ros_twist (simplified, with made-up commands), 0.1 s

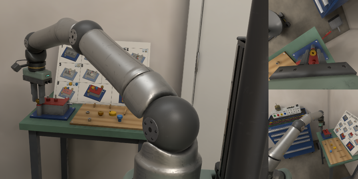R 505 -546 66, 0 0 -100, 86 -50 0, 27. Base. Camera 103 604 502, 2 -95 -31, -100 -4 4

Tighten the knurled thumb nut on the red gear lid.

twist: {linear: {x: 0.000, y: 0.000, z: 0.000}, angular: {x: 0.00, y: 0.00, z: 0.04}}
gripper: {position: 0.027}
cmd_vel: {linear: {x: 0.000, y: 0.000}, angular: {z: 0.00}}
